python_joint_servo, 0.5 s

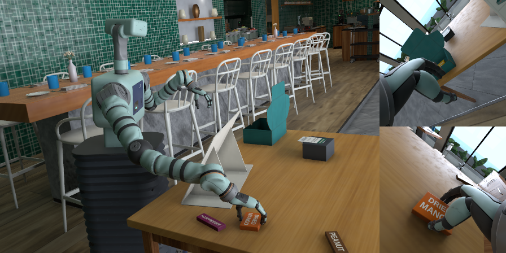R joints 35 50 -4 44 84 -54 3, 578 -550 19, 11 23 -97, 96 -28 4, 57, tips 13 3 104, 18 73 106, 4 73 106. L joints -5 54 28 138 95 -100 42, 359 361 204, 8 -2 -100, -96 25 -8, 50, tips 12 -8 105, 18 -70 105, 4 -70 105. Torso joints 253. Base. Camera 566 -1644 642, -14 96 -26, 99 12 -10
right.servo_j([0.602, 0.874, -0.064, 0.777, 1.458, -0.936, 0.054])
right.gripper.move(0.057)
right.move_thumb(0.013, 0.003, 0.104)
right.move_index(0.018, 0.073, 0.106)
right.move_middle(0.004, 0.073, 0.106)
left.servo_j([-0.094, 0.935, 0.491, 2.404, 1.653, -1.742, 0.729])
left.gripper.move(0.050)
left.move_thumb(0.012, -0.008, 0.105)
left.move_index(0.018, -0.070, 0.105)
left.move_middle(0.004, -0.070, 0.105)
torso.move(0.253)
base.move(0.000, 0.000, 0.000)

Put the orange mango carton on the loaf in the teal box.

right.servo_j([0.575, 0.935, -0.065, 0.907, 1.456, -1.012, 0.195])
right.gripper.move(0.040)
right.move_thumb(0.014, 0.021, 0.103)
right.move_index(0.018, 0.067, 0.105)
right.move_middle(0.004, 0.070, 0.105)
left.servo_j([-0.095, 0.934, 0.492, 2.405, 1.653, -1.742, 0.728])
left.move_index(0.018, -0.069, 0.106)
